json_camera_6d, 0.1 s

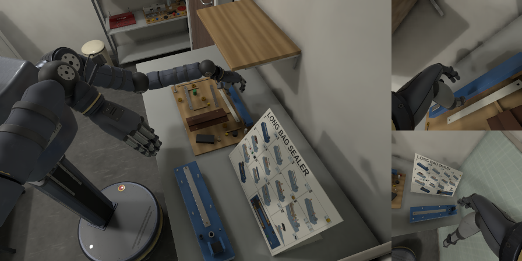R -153 22 614, 8 59 80, 95 20 -24, 96, tips 15 -12 123, 21 106 124, 4 106 125, -13 107 122, -28 104 102. L 197 -194 1180, 24 54 81, -93 37 3, 46, tips 15 -16 124, 24 -77 125, 6 -78 125, -10 -40 66, -21 -39 60. Camera 931, -8 -59 -80
{"right": {"position": [-0.153, 0.022, 0.614], "rotation": [0.299, -0.781, 0.549, 0.951, 0.196, -0.239], "gripper": 0.096, "thumb": [0.015, -0.012, 0.123], "index": [0.021, 0.106, 0.124], "middle": [0.004, 0.106, 0.125], "ring": [-0.013, 0.107, 0.122], "little": [-0.028, 0.104, 0.102]}, "left": {"position": [0.197, -0.194, 1.180], "rotation": [0.290, 0.756, -0.587, -0.927, 0.375, 0.025], "gripper": 0.046, "thumb": [0.015, -0.016, 0.124], "index": [0.024, -0.077, 0.125], "middle": [0.006, -0.078, 0.125], "ring": [-0.010, -0.040, 0.066], "little": [-0.021, -0.039, 0.060]}}

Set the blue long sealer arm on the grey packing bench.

{"right": {"position": [-0.153, 0.022, 0.614], "rotation": [0.300, -0.781, 0.549, 0.951, 0.197, -0.239], "gripper": 0.096, "thumb": [0.015, -0.012, 0.123], "index": [0.021, 0.106, 0.124], "middle": [0.004, 0.106, 0.125], "ring": [-0.013, 0.107, 0.122], "little": [-0.028, 0.104, 0.102]}, "left": {"position": [0.198, -0.191, 1.184], "rotation": [0.289, 0.753, -0.591, -0.936, 0.351, -0.011], "gripper": 0.046, "thumb": [0.015, -0.016, 0.124], "index": [0.024, -0.077, 0.125], "middle": [0.006, -0.078, 0.125], "ring": [-0.010, -0.040, 0.067], "little": [-0.021, -0.039, 0.060]}}
